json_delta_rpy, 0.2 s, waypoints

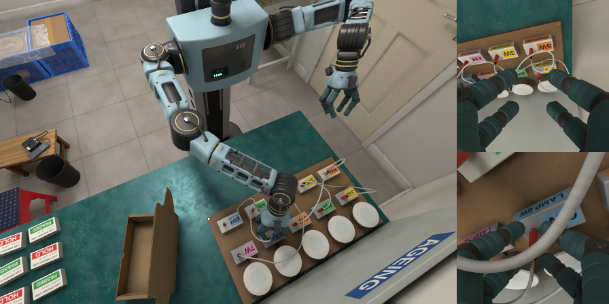R 670 -115 74, 31 -18 -93, 49 87 -1, 13, tips 19 -15 131, 19 15 131, -19 15 132, -19 -15 131. L 444 245 252, 48 -13 -87, 25 97 0, 27, tips 19 22 131, 19 -22 131, -19 -22 131, -19 22 131. Base. Camera 692 -291 816, -41 22 -88, 44 90 2

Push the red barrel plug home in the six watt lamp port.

{"right": {"position": {"x": 2.3, "y": -0.1, "z": -4.7}, "rotation": {"roll": -0.5, "pitch": 0.5, "yaw": 0.2}, "grip": 0.03, "thumb": {"thumb_x": 0.0, "thumb_y": 4.0, "thumb_z": 0.0}, "index": {"index_x": 0.0, "index_y": -6.0, "index_z": 0.0}, "middle": {"middle_x": 0.0, "middle_y": -5.1, "middle_z": 0.0}, "ring": {"ring_x": 0.0, "ring_y": 4.1, "ring_z": 0.0}}, "left": {"position": {"x": -0.5, "y": 0.4, "z": -0.3}, "rotation": {"roll": 0.4, "pitch": 0.0, "yaw": 0.4}, "grip": 0.24, "index": {"index_x": 0.0, "index_y": 0.7, "index_z": 0.2}, "middle": {"middle_x": 0.0, "middle_y": -0.2, "middle_z": 0.8}, "ring": {"ring_x": 0.0, "ring_y": -0.1, "ring_z": 0.6}}, "base": {"forward": 0.0, "left": 0.2, "turn_left": 0.0}}
